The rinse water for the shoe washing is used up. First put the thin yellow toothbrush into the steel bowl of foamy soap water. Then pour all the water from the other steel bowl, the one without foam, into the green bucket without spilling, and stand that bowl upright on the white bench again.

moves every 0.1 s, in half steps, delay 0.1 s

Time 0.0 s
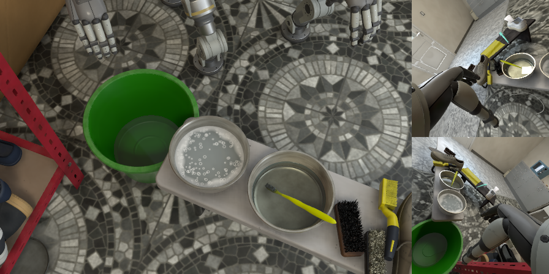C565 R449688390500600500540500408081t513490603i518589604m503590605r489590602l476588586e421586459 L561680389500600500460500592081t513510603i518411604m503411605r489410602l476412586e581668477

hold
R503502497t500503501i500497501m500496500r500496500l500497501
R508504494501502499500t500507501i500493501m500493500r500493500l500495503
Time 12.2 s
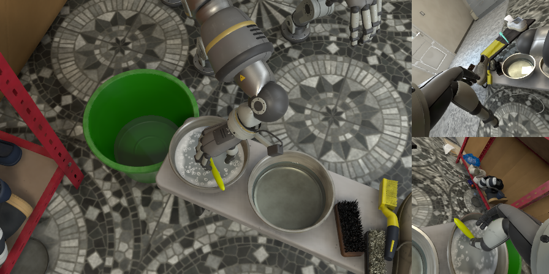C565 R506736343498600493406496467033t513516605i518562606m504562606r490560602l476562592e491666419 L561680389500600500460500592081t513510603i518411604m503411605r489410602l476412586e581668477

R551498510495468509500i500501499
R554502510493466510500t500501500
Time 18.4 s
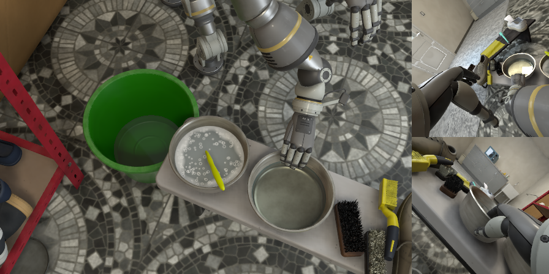C565 R549757351490594467480465408000t513539605i518549606m502549606r489551602l477557591e512664411 L561680388500600500460500592081t513510603i518411604m503411605r489410602l476412586e581668477

R499486499496500502500e486500492
R500478497494498503500
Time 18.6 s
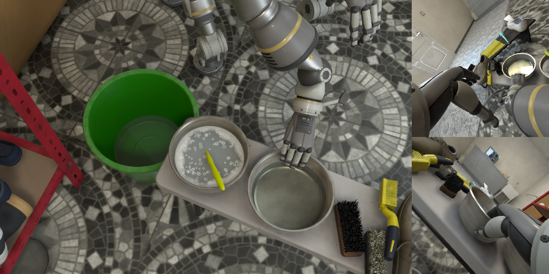C565 R549756351489594466480465409000t513539605i518549606m502549605r489551602l477557591e511664410 L561680388500600500460500592081t513510603i518411604m503411605r489410602l476412586e581668477

R499468499493498504500
R498456496492500503500
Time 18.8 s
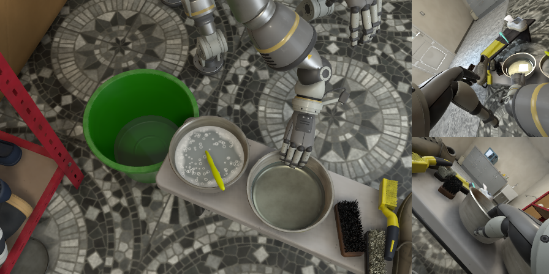C565 R549753351488593465481463409000t513538605i518548606m502548605r489550602l478557591e507665410 L561680388500600500460500592081t513510603i518411604m503411605r489410602l476412586e581668477

R496448502492504503500
R494440506493508504500
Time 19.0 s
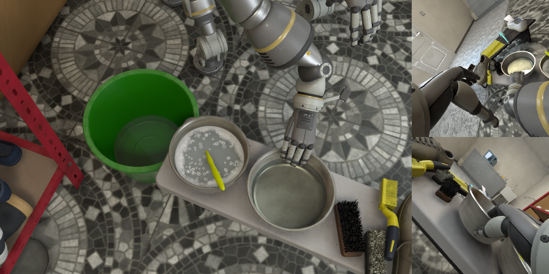C565 R549749351488592464481462410000t513538605i518548606m502548605r489550602l478557591e502665410 L561680388500600500460500592081t513510603i518411604m503411605r489410602l476412586e581668477

R490438507493512504500
R487442507494518503500
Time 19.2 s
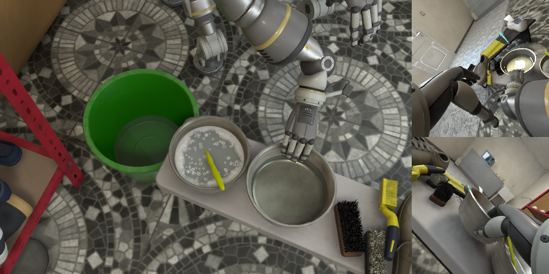C565 R547741351485592463477460411000t513538605i518548606m502548605r489550602l478557591e498665411 L561680388500600500460500592081t513510603i518411604m503411605r489410602l476412586e581668477

R485448510494524503500
R479452513496530502500
